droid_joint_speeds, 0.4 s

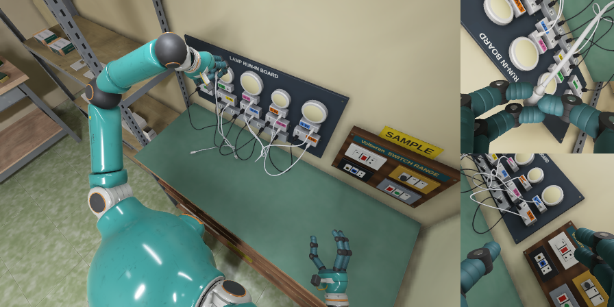R joints 50 130 -87 131 68 66 44, 381 -368 259, 80 60 7, 27 -46 85, 79, tips 0 -48 146, 12 47 147, -12 48 147. L joints 150 62 -77 85 91 -101 22, 533 153 551, 65 9 -75, -66 56 -50, 0, tips 0 9 130, 12 -11 132, -12 1 128. Torso joints 435. Base. Camera 93 -286 1024, 40 39 -83, 61 -79 -7

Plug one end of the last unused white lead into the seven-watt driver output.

[0.00, -0.01, 0.00, -0.01, 0.00, 0.00, 0.01, 0.37, 0.000, 0.000, 0.000, 0.000, 0.000, 0.000, 0.000, 0.000, 0.000, 0.00, -0.01, 0.00, -0.01, 0.00, 0.00, 0.00, 1.00, 0.000, 0.000, 0.000, 0.000, 0.000, 0.000, 0.000, 0.000, 0.000, 0.000, 0.000, 0.000, 0.000]
